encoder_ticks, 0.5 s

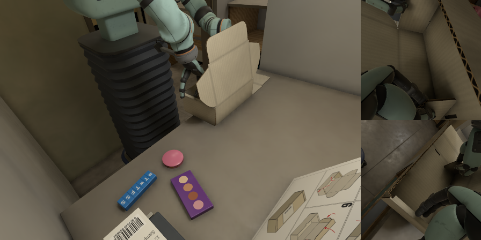R joints 111 13 -143 80 -32 21 125, 478 -49 932, 11 -44 -89, 10 90 -43, 47, tips 13 7 104, 17 61 103, 4 73 105. L joints 22 25 -31 95 35 -62 -6, 514 154 884, 41 27 -87, -59 80 -3, 0, tips 13 -28 104, 17 -37 103, 4 -40 104. Torso joints 356. Base. Camera 898 -400 1286, -63 44 -63, 65 75 -12
3307,2198,418,2956,1684,2286,3469,47,13,7,104,17,61,103,4,73,105,2300,2335,1700,3126,2444,1341,1979,0,13,-28,104,17,-37,103,4,-40,104,356,0,0,2048

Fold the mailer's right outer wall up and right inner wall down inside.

3290,2184,405,2939,1680,2291,3468,61,13,7,104,21,92,103,4,72,105,2300,2347,1703,3122,2457,1349,1969,3,13,-25,104,17,-39,105,4,-43,104,355,0,0,2048
